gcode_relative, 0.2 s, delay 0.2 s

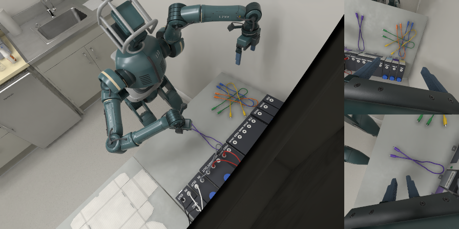R 424 -99 158, -13 24 -96, 82 57 3, 25. L 478 322 372, 0 0 -100, 0 100 0, 110. Base. Camera 842 -365 1039, -50 27 -82, 69 70 -19

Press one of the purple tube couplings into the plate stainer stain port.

T1 G91 G1 X-14.7 Y28.4 Z-20.3 A3.0 B5.2 C12.8 S25.3
